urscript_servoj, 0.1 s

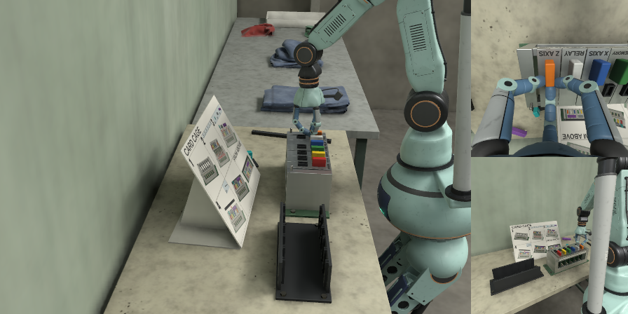R joints 16 3 130 5 46 -80, 301 -79 1005, -8 6 -100, 50 87 1, 7, tips 0 -15 143, 10 11 143, -4 4 140. Torso joints 284. Base. Camera 408 1546 1668, 7 -90 -42, -100 -8 1
servoj([0.2766, 0.0496, 2.2608, 0.0931, 0.7994, -1.3918])
rq_move(242)
set_thumb([0.000, -0.015, 0.143])
set_index([0.010, 0.011, 0.143])
set_middle([-0.004, 0.004, 0.140])
set_torso([0.284])
set_base([0.000, 0.000, 0.0000])

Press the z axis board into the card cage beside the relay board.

servoj([0.2770, 0.0465, 2.2647, 0.0943, 0.8018, -1.3895])
rq_move(238)
set_thumb([0.000, -0.015, 0.142])
set_index([0.010, 0.010, 0.143])
set_middle([-0.006, 0.005, 0.139])
